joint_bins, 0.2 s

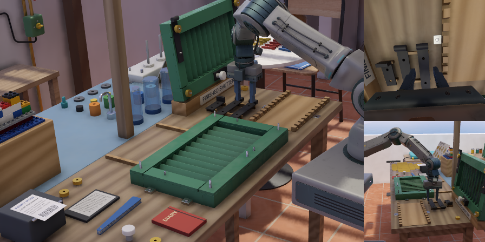R joints -6 62 -46 75 46 62 33, 649 -205 835, -1 0 -100, -98 -18 1, 43. Torso joints 498. Base. Camera -575 1304 1608, 65 -64 -40, -72 -69 -6

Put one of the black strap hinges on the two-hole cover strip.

129 132 131 128 130 124 128 101 128 128 128 128
